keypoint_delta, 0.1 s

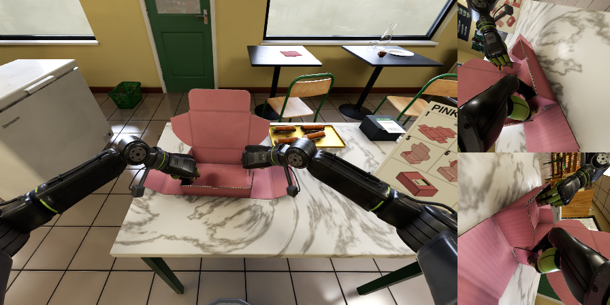R 77 490 456, -4 76 65, -100 -1 -5, 0, tips 15 40 124, 17 52 126, 7 45 63, -10 43 56, -22 41 51. L -141 508 395, -1 95 32, -100 0 -3, 0, tips 10 -40 124, 24 -50 125, 5 -55 126, -10 -43 56, -22 -41 51. Base. Camera 548, 0 69 73, 100 0 0

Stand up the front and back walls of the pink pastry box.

R500505501501502498501502498t506526488i506471484m500500500r500500500l500500500 L495510505501503492501504491t512474488i497510495m500517490r500500500l500500500 B500500500
